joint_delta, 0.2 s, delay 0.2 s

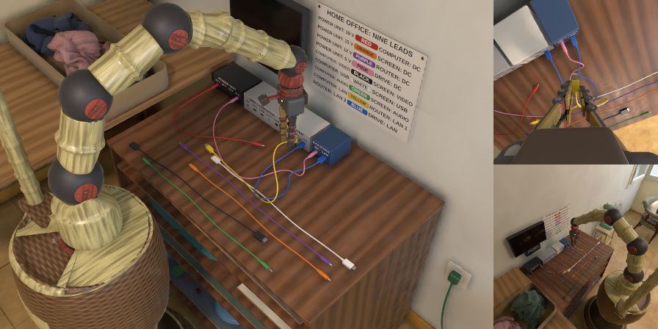R joints 9 19 37 73 -1 51 15, 654 -104 857, -1 -1 -100, -41 -91 1, 14. Torso joints 131. Base. Camera -301 -990 2063, 46 53 -71, 73 -68 -2

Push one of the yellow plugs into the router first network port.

R436572509460504455358491 B500500500
